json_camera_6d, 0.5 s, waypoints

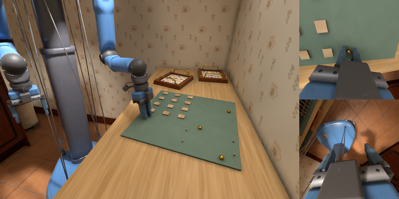R -502 67 710, 0 90 44, -77 28 -57, 94. L -15 71 778, 16 93 32, -61 35 -71, 22. Base. Camera 1233, 0 -90 -44
{"right": {"position": [-0.502, 0.067, 0.710], "rotation": [0.633, 0.347, -0.692, -0.774, 0.278, -0.568], "gripper": 0.094}, "left": {"position": [-0.015, 0.071, 0.778], "rotation": [0.773, 0.086, -0.629, -0.615, 0.348, -0.708], "gripper": 0.022}, "base": [0.000, 0.000, 0.000]}

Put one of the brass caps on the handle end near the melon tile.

{"right": {"position": [-0.502, 0.067, 0.710], "rotation": [0.633, 0.347, -0.692, -0.774, 0.278, -0.568], "gripper": 0.094}, "left": {"position": [-0.013, 0.062, 0.776], "rotation": [0.772, 0.086, -0.629, -0.615, 0.348, -0.708], "gripper": 0.000}, "base": [0.000, 0.000, 0.000]}
